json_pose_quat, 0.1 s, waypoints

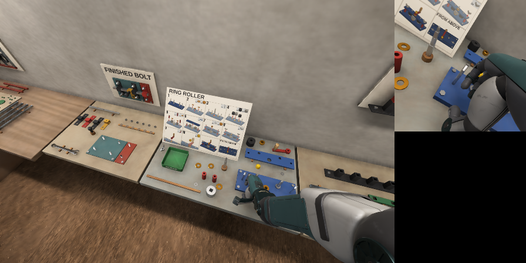R 267 427 70, -12 19 -97, 69 72 5, 21, tips 17 22 107, 17 72 108, 6 44 74. Base. Head 66 49. Camera -28 244 773, 27 60 -76, 91 -41 0
{"arm": {"position": [0.267, 0.427, 0.070], "rotation": [0.091, -0.370, -0.922, -0.066], "gripper": 0.021, "thumb": [0.017, 0.022, 0.107], "index": [0.017, 0.072, 0.108], "middle": [0.006, 0.044, 0.074]}, "base": [0.000, 0.000, 0.000], "head": [1.150, 0.856]}

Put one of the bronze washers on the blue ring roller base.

{"arm": {"position": [0.243, 0.456, 0.066], "rotation": [0.094, -0.337, -0.935, -0.063], "gripper": 0.020, "thumb": [0.017, 0.021, 0.107], "index": [0.016, 0.071, 0.108], "middle": [0.006, 0.043, 0.072]}, "base": [0.001, 0.000, -0.001], "head": [1.148, 0.856]}
